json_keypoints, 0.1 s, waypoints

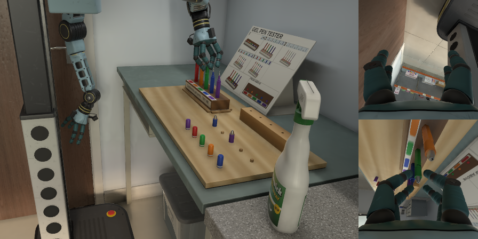R 494 -141 1063, 14 -40 -91, 95 32 0, 19, tips 19 -18 131, 19 18 131, -19 18 131, -19 -18 131. L -20 284 642, -51 8 -86, 27 -93 -25, 112, tips 19 66 131, 19 -66 131, -19 -66 131, -19 66 131. Base. Camera 15 -1149 1323, 32 86 -40, 94 -32 5
{"right": {"points": [477.4, -92.9, 1171.4, 475.8, -147.2, 1062.7, 512.6, -134.6, 1062.8], "thumb": [18.5, -17.5, 131.3], "index": [18.6, 17.6, 130.7], "middle": [-18.6, 17.9, 130.7], "ring": [-18.6, -17.7, 131.3]}, "left": {"points": [40.6, 273.8, 745.3, -2.6, 222.4, 626.0, -37.7, 345.2, 658.6], "thumb": [18.6, 66.1, 131.1], "index": [18.6, -66.1, 131.0], "middle": [-18.6, -66.1, 131.0], "ring": [-18.6, 66.1, 131.0]}, "base": [0.0, 0.0, 0.000]}

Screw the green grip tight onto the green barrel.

{"right": {"points": [454.0, -114.6, 1171.5, 492.9, -152.0, 1062.6, 508.2, -117.2, 1062.8], "index": [18.6, 18.3, 130.7], "middle": [-18.6, 18.2, 130.6], "ring": [-18.6, -17.6, 130.8]}, "left": {"points": [40.2, 273.4, 745.9, -2.9, 221.8, 626.7, -37.4, 344.8, 658.6]}, "base": [0.2, 0.5, 0.000]}
